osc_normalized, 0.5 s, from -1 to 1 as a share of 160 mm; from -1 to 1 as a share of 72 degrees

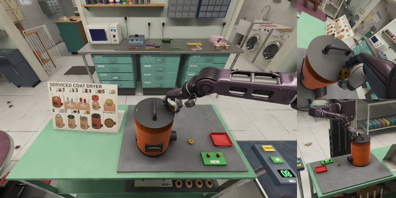R 482 -137 282, -1 -1 -100, 74 67 -1, 34, tips 13 16 104, 20 63 105, 5 62 105, -8 34 53, -18 33 48. Base. Camera 135 -9 653, 75 -6 -66, -8 -100 0

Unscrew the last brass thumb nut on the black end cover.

[0.004, 0.001, -0.006, -0.001, 0.002, -0.753, 0.17, 0.000, 0.000, 0.000, 0.000, 0.000, 0.000, 0.000, 0.000, 0.000, -0.001, -0.004, 0.018, -0.001, -0.002, 0.013, 0.000, 0.000, 0.000]
